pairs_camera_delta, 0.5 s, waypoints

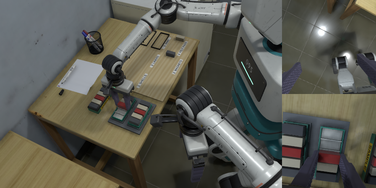R -82 47 1223, 10 61 79, -88 -31 35, 46. L 139 176 782, 10 61 79, -13 -78 62, 128. Base. Camera 1036, -10 -61 -79

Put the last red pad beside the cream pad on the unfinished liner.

R: position x=+1 y=+3 z=+4 rotation rx=+0.0 ry=+0.2 rz=+0.5 grip=+15 | L: position x=+0 y=+0 z=+0 | base forward=+0 left=+0 turn_left=+0.0
